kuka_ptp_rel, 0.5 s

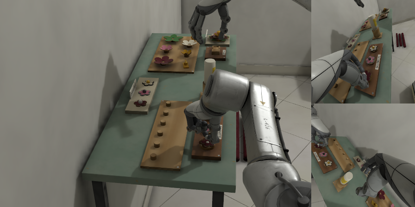R joints 62 80 -28 121 -92 83 -147, 496 -237 194, 0 0 -100, 92 39 0, 53, tips 13 16 134, 25 86 135, 6 85 136, -11 86 131. L joints 62 62 -59 139 66 -62 42, 496 76 39, -9 -7 -99, -61 79 0, 0, tips 18 -40 122, 19 -64 124, 7 -47 76, -11 -44 68. Torso joints 524. Camera 488 929 645, 14 -85 -51, -99 -13 -5

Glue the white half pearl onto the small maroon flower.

L: PTP_REL {A1 -1.50, A2 -0.68, A3 -0.80, A4 -0.08, A5 -2.59, A6 0.11, A7 0.66}
